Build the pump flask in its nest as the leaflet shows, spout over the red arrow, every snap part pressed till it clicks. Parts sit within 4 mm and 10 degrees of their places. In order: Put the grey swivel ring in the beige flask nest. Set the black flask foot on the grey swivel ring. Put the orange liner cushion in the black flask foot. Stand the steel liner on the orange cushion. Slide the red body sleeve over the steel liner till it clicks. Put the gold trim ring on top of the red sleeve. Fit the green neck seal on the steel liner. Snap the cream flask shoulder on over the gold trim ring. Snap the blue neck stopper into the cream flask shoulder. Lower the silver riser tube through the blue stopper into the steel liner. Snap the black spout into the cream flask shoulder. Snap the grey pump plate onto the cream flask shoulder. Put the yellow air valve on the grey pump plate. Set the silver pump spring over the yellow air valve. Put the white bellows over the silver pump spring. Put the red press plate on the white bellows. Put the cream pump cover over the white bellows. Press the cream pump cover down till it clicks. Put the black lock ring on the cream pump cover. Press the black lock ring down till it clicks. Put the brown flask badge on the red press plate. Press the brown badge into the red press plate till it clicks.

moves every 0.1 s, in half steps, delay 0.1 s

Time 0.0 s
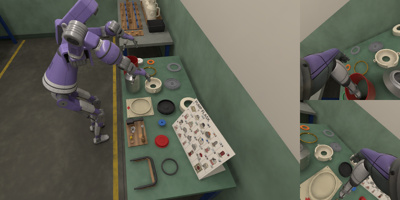C548 R483701473500600500590500543096t515488623i521606624m504606625r487607622e410602448 L458697573500600500410500457096t515512623i521394624m504394625r487393622e401685618

hold
Lm500502500
Li498500500m500519499r500511501
Li496500500m500544485r500542494
Li495500500m502554462r502563467
Lm502539457r503549448
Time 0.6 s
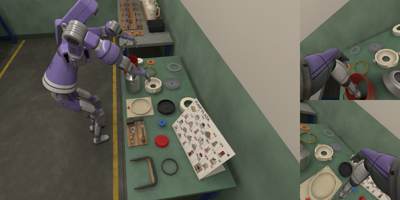C548 R483701473500600500590500543096t515488623i521606624m504606625r487607622e410602448 L458697573500600500410500457085t515512623i518395624m504429616r487425619e401685618

Li498500500m502516470r502521457
Lr501502478
Lm500501494r500500492
Lm500500496
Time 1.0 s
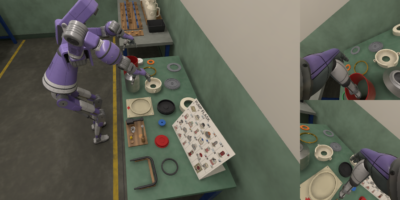C548 R483701473500600500590500543096t515488623i521606624m504606625r487607622e410602448 L458697573500600500410500457072t515512623i515395624m506456578r490460568e401685618

Lm500500497 B504500497
B514501490
B527502479
B540503469
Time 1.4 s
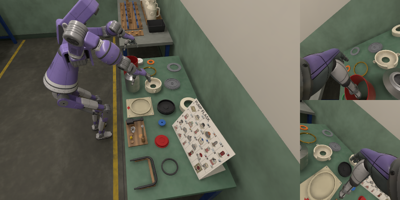C548 R484701472500600500591500542096t515488623i521606624m504606625r487607622e411602449 L462697572500600500409500458072t515512623i515394624m506456574r490460566e404685619

B550503462
B558503457
B562503454
B563503452
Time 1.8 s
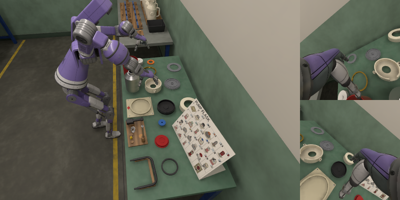C548 R498701467500600500595500531096t515488623i521606624m504606625r487607622e421602452 L487697569500600500405500469072t515512623i515394624m506456574r490460566e432685622

B558503455
B552503460
B544502466
B532502475
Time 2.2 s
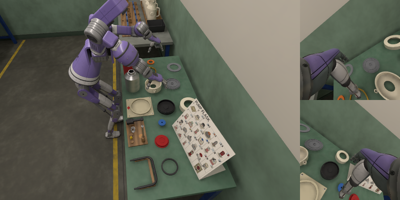C548 R512702459500600500598500518096t515488623i521606624m504606625r487607622e433602454 L515697561499600500402499482072t515512623i515394624m506456574r490460566e468685621

B520501485
hold
hold
hold
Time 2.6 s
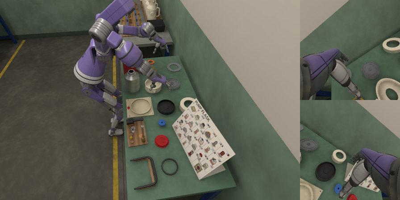C548 R516702456500600500599500514096t515488623i521606624m504606625r487607622e439602454 L523697558499600500401499486072t515512623i515394624m506456574r490460566e481685619

hold
hold
hold
hold
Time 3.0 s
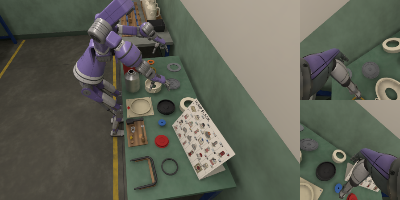C548 R515701456500600500599500514096t515488623i521606624m504606625r487607622e438602454 L522697558500600500401500486072t515512623i515394624m506456574r490460566e481685619

L504516514500506500500t500499500i500501500e492500524
L515536531500512500500t500494502i500506502e480510546
L523556547498516501500t500489501i500511501e466526559
L526570557498520501500t500486500i500515498
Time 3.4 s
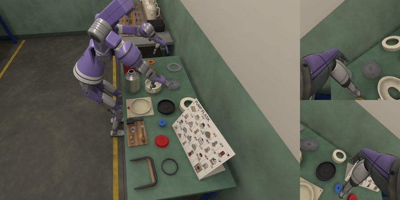C548 R515701456500600500599500514096t515488623i521606624m504606625r487607622e438602454 L525704564499600500400499494063t515506625i515401626m506456574r490460566e477687627

L529576560500518500500t500489498i500512496
L530576562500516500500t500491493i500510488
L530578562500512500500t500489486i501511485
L531578561500510500500t501490485i501509488
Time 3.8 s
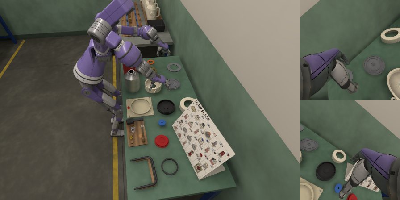C548 R515701456500600500599500514096t515488623i521606624m504606625r487607622e438602454 L530719576498600500400498505041t516492620i516417617m506456574r490460566e469693637

L531580561t500496491i500503494
L530580562500502500500t500495495i500502498e467516526
L530580559t500496498i500503499m500500499r500500499
L530580559499496498500t500499499i500501500m500501500r500499500
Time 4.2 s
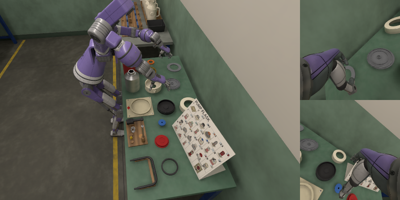C548 R515701456500600500599500514096t515488623i521606624m504606625r487607622e438602454 L537736589498600501400498509028t516483607i516424607m506456574r490460566e460698643

L529580557499492498500t500499500i500502500
L531578556499488498500i500499501r500500501
L531582556501484497500i500499500
L529582553501482497500m500499500
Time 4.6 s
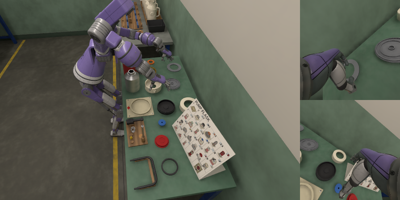C548 R515701456500600500599500514096t515488623i521606624m504606625r487607622e438602454 L543754602498600500400498502025t516482607i516425608m506457574r490460566e456703644

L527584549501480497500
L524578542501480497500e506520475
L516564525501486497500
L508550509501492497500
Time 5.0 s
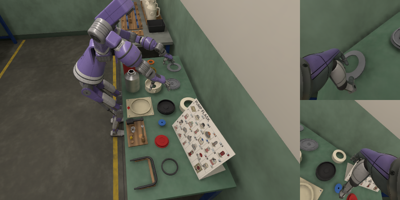C548 R515701456500600500599500514096t515488623i521606624m504606625r487607622e438602454 L548771612499600500401499489026t516481607i516424607m506456574r490460567e456708640

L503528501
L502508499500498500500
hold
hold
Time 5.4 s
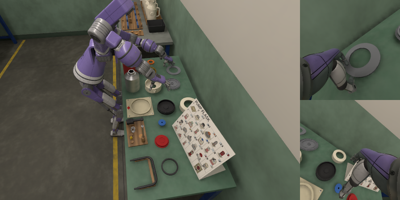C548 R515701456500600500599500514096t515488623i521606624m504606625r487607622e438602454 L549777613500600500401500486026t516481607i516424607m506456574r490460567e457710637

hold
hold
L499484498500504500500
L497468495500510500500
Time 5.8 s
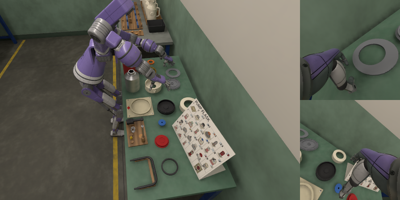C548 R515701456500600500599500514096t515488623i521606624m504606625r487607622e438602454 L549775613500600500401500487026t516481607i516424607m506456574r490460567e456710637

L492460479498518501500
L486466464499526503500
L486492459500528500500
L491524463499524498500
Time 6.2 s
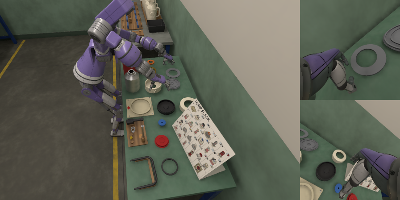C548 R515701456500600500599500514096t515488623i521606624m504606625r487607622e438602454 L547769608499600500400499502026t516481607i516424607m506456574r490460567e456708640

L494538475499516498500
L497536492500508500500
L500522500
hold
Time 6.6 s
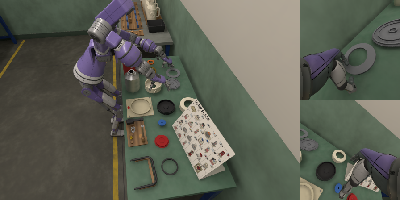C548 R515701456500600500599500514096t515488623i521606624m504606625r487607622e438602454 L546776604500600500401500512026t516481607i516424607m506456574r490460567e456710638

hold
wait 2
L499482498500496500500
L497464492501490502500
L494456468499482503500e511492498
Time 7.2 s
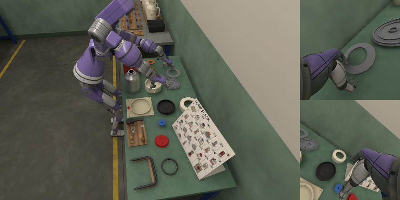C548 R515701456500600500599500514096t515488623i521606624m504606625r487607622e438602454 L546775603500600500401500511026t516481607i516424607m506456574r490460567e456710638

L491464444499476503500
L491494437500472500500
L492530446501474497500
L497544469501484497500
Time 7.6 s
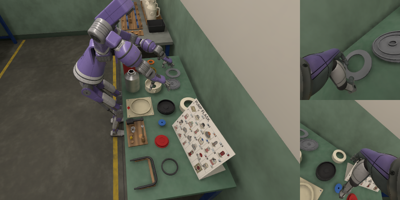C548 R515701456500600500599500514096t515488623i521606624m504606625r487607622e438602454 L544769594499600500400499494026t516481607i516424607m506456574r490460567e458711635

L499538491502494499500
L500522500
hold
hold
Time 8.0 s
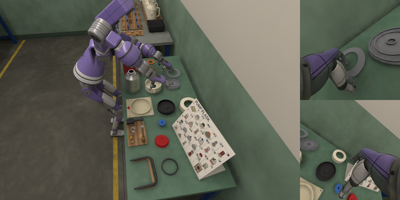C548 R515701456500600500599500514096t515488623i521606624m504606625r487607622e438602454 L544776590500600500401500486026t516481607i516424607m506456574r490460567e458715629

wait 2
L499502498
L499506498499498498500
L499510498
L499510498
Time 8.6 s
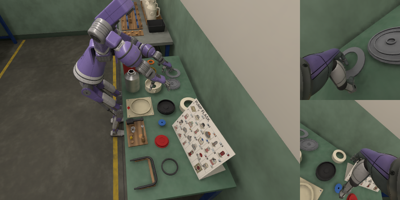C548 R515701456500600500599500514096t515488623i521606624m504606625r487607622e438602454 L544777589500600500401500486026t516481607i516424607m506456574r490460567e458716629

L499510498
L500510500
L500510500
L500510500
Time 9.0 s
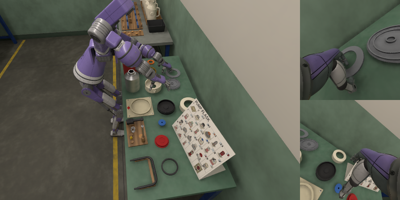C548 R515701456500600500599500514096t515488623i521606624m504606625r487607622e438602454 L544780589501600500401501486026t516481607i516424607m506456574r490460567e457717628

L500510500
L500508500
L500510500
L500510500
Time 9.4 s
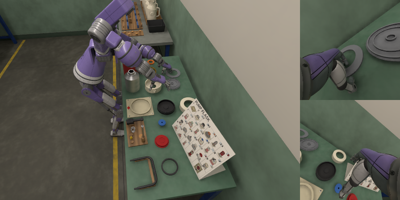C548 R515701456500600500599500514096t515488623i521606624m504606625r487607622e438602454 L544781589501600500401501486026t516481607i516424607m506456574r490460567e457717627

L500500500
hold
hold
hold
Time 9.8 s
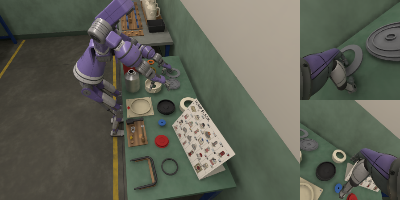C548 R515701456500600500599500514096t515488623i521606624m504606625r487607622e438602454 L544782589501600500401501486026t516481607i516424607m506456574r490460567e457717627

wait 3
L498500501t501495500i501505501
hold
Li500505500
Li500505500
Li500505500
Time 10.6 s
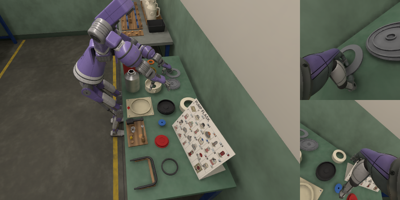C548 R515701456500600500599500514096t515488623i521606624m504606625r487607622e438602454 L544782589501600500401501486019t517477607i517429608m506456574r490460567e457717627

Lt500498500i501505500
Lt500497500i500505500
L500502500t501496500i501505500
Lt500498499i500503499r500500499
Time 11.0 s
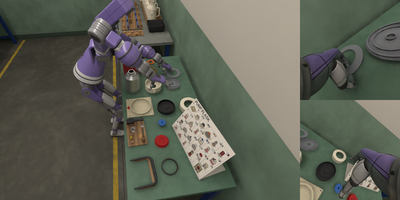C548 R515701456500600500599500514096t515488623i521606624m504606625r487607622e438602454 L544782589501600500401501486014t517475607i517435608m506456574r490460567e457717627

Lt500494497i501506496m500500497r500500497
L499504498t501490496i502510495
Li502510495m500500497r500500497
Lt501489496i502512495m500500497r500500497
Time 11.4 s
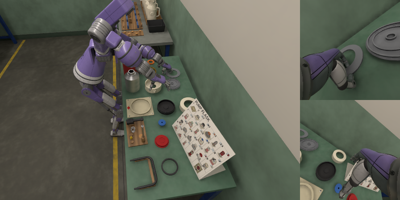C548 R515701456500600500599500514096t515488623i521606624m504606625r487607622e438602454 L544782589501600500401501486013t518474606i518435608m506456572r490460564e457717627

Lm500500497r500500497
Lm500500497r500500497
Lm500500497r500499497
hold
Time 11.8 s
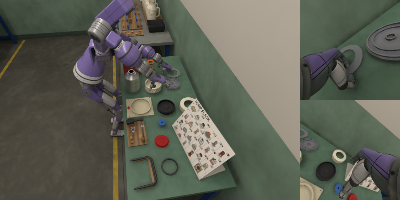C548 R515701456500600500599500514096t515488623i521606624m504606625r487607622e438602454 L544782589501600500401501486013t518473607i517435608m506456568r490460560e457717627

Lt500490496m500500497r500499497
hold
Lm500500497r500499498
hold
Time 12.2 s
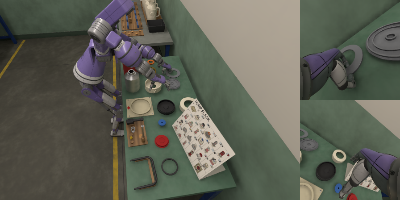C548 R515701456500600500599500514096t515488623i521606624m504606625r487607622e438602454 L544782589501600500401501486013t518473607i517435608m506456565r490458557e457717627

L500490500
L501472497
L501450483
L499438461499500503500
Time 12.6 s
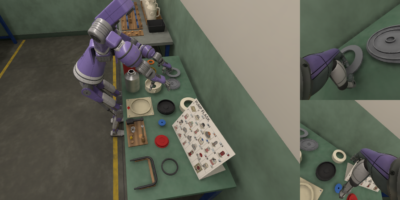C548 R515701456500600500599500514096t515488623i521606624m504606625r487607622e438602454 L544778589501600500401501485013t518473607i517435608m506456563r490458556e457717628

L496436438
L495444425
L490450417e529492460
L487454416e529490456
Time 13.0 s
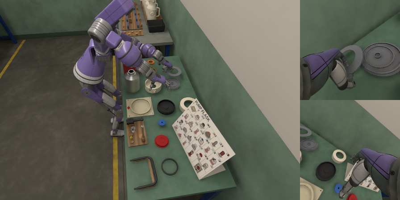C548 R515701456500600500599500514096t515488623i521606624m504606625r487607622e438602454 L543765574500600499401500485013t518473607i517435608m506456563r490458556e461715624

L486458414501500502500e527494450
L484462415499500503500e525494446
L483468425
L487472442
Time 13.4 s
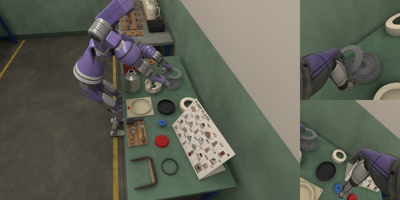C548 R515701456500600500599500514096t515488623i521606624m504606625r487607622e438602454 L540756556499600499401499485013t518473607i517435608m506456563r490458556e467714613

L492484465
L497494488
hold
hold
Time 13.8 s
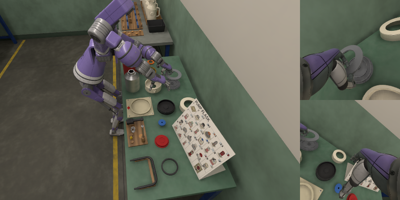C548 R515701456500600500599500514096t515488623i521606624m504606625r487607622e438602454 L538753550498600499401498485013t518473607i517435608m506456563r490458556e469713607

hold
hold
B496499497
B486498490
B473497481
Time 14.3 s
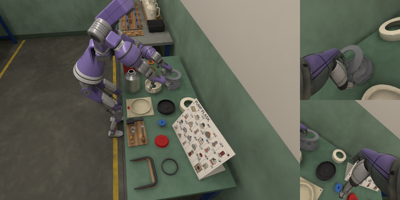C548 R514702455500600500599500513096t515488623i521606624m504606625r487607622e437602454 L538753549498600499401498486013t518473607i517435608m506456563r490458556e469713607

B459496472
B449495465
Lt499490496i502513494m500499500r500499500 B442494460
B440494458
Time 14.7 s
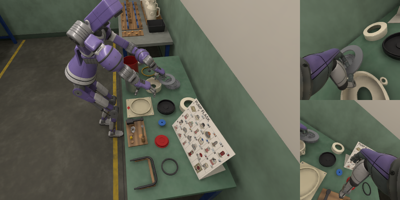C548 R486701441500600500600500504096t515488623i521606624m504606625r487607622e415602448 L519753532498600499400498495013t518473607i517435608m506456563r490458556e458713598

B440494458
B445495462
B453495467
B462496473
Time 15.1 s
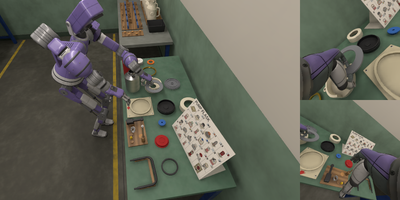C548 R448701425500600500600500492096t515488623i521606624m504606625r487607622e377602441 L491753512499600500400499507013t517473607i517435609m506455563r490457556e439713585

B475497482
L504502500 B489499492
hold
hold
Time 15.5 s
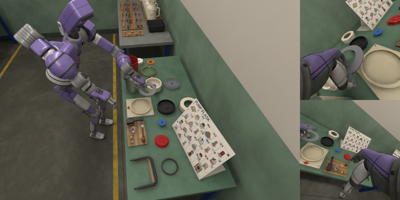C548 R433701421500600500599500488096t515488623i521606624m504606625r487607622e359602439 L480753506499600500401499512013t517473607i517435609m506455563r490457556e429713579

hold
hold
hold
hold
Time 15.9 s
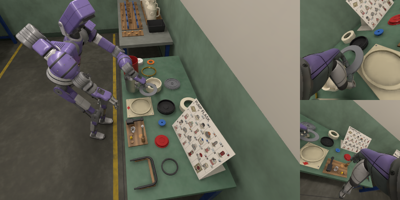C548 R434701421500600500599500488096t515488623i521606624m504606625r487607622e360602440 L481753506498600500401498512013t517473607i517435609m506455563r490457556e430713580

hold
L483500480500498500500
L466502458500496500500
L451512434
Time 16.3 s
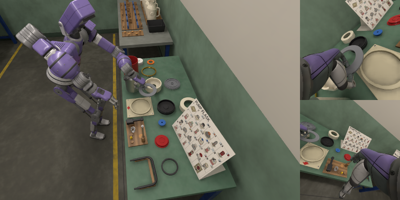C548 R434701421500600500599500488096t515488623i521606624m504606625r487607622e360602440 L478753502498600499401498510013t517473607i517435609m506455563r490457556e429714576

L445526421500498500500e482506434
L446544418500500500500e489492434
L453558423500504500500e497480440
L472558452500504500500e500482460
